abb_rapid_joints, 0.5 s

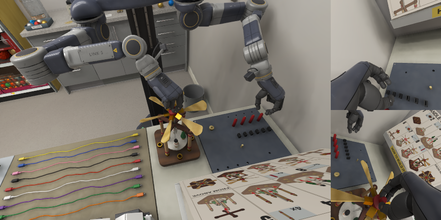R joints 22 96 -86 105 68 -65 46, 451 44 272, 5 -2 -100, 74 68 2, 7, tips 15 36 124, 23 59 125, 6 56 126, -11 44 55, -22 42 51. L joints 82 84 -98 105 49 -64 74, 479 417 174, 6 -8 -99, -77 -64 1, 21, tips 15 -29 124, 24 -65 125, 6 -65 125, -10 -41 66, -21 -39 60. Torso joints 613. Base. Camera 834 -16 708, -65 5 -76, 19 98 -9
T_ROB_R: MoveAbsJ [22.3,95.7,-86.0,105.3,68.0,-65.4,45.7], vmax, fine, tool0;
T_ROB_R: g_MoveTo 7.0;
T_ROB_R: Set_thumb [15.1,35.5,124.2];
T_ROB_R: Set_index [22.9,58.7,124.8];
T_ROB_R: Set_middle [6.1,56.4,125.8];
T_ROB_R: Set_ring [-10.5,43.6,55.4];
T_ROB_R: Set_little [-22.5,42.1,50.6];
T_ROB_L: MoveAbsJ [82.3,84.1,-98.2,104.7,49.1,-64.4,74.3], vmax, fine, tool0;
T_ROB_L: g_MoveTo 21.4;
T_ROB_L: Set_thumb [15.4,-28.9,124.1];
T_ROB_L: Set_index [23.6,-65.4,125.3];
T_ROB_L: Set_middle [6.0,-65.2,125.3];
T_ROB_L: Set_ring [-9.7,-40.6,66.4];
T_ROB_L: Set_little [-21.5,-39.4,59.6];
Set_torso [613.5];
Set_base [0.0,0.0,0.0];

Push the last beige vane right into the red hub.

T_ROB_R: MoveAbsJ [22.3,95.9,-85.8,105.1,68.3,-65.6,45.5], vmax, fine, tool0;
T_ROB_R: g_MoveTo 0.0;
T_ROB_R: Set_thumb [16.1,48.5,120.1];
T_ROB_R: Set_index [21.4,50.1,121.7];
T_ROB_R: Set_middle [6.1,51.6,123.8];
T_ROB_R: Set_ring [-10.7,43.7,55.3];
T_ROB_R: Set_little [-22.1,42.2,50.7];
T_ROB_L: MoveAbsJ [85.8,74.9,-106.2,111.5,43.5,-47.6,67.3], vmax, fine, tool0;
T_ROB_L: Set_thumb [15.5,-28.7,124.2];
T_ROB_L: Set_index [23.6,-65.0,125.3];
T_ROB_L: Set_middle [6.0,-64.7,125.3];
T_ROB_L: Set_ring [-9.7,-40.6,65.9];
T_ROB_L: Set_little [-20.9,-39.4,59.1];
Set_torso [612.0];
Set_base [0.1,0.0,0.0];
